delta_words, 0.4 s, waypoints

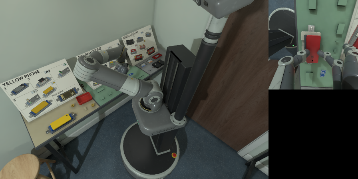R -97 806 892, 0 100 0, -68 0 73, 24, tips 0 -23 176, 30 103 173, 0 24 178, -30 100 174. Base. Camera 859, 0 72 70, 100 0 0

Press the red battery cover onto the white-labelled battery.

R right 6 near 5 cw 1 close 15t500505498i500500500m500491497r500501500 B500500500
